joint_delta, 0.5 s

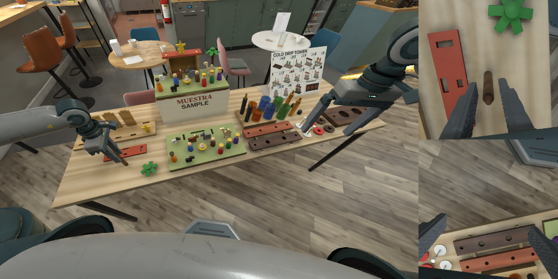R joints 91 65 -74 122 100 -104 59, 479 -351 280, 0 0 -100, 0 100 0, 128. L joints 69 84 -84 127 -100 79 -25, 404 457 84, 0 -1 -100, -93 -37 1, 33. Torso joints 660. Base. Camera 128 9 637, 60 7 -80, 11 -99 0

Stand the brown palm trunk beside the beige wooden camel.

L499500500501499499501473 B500500500
